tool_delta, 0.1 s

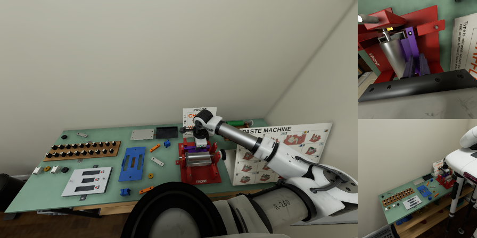R 100 584 335, -1 100 0, -8 0 100, 13. Base. Camera 656, 0 73 68, 100 0 0

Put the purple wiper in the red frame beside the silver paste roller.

R500500503500500500494 B500500500
